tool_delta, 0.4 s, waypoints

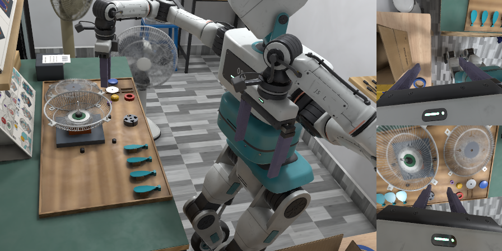R -228 704 1231, -1 100 0, -1 0 100, 52. L 218 558 696, 0 100 0, -45 0 89, 128. Base. Camera 865, 6 58 81, 99 -10 0

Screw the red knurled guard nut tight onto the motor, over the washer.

R434616560500499473500 L500500500500500500500 B500500500
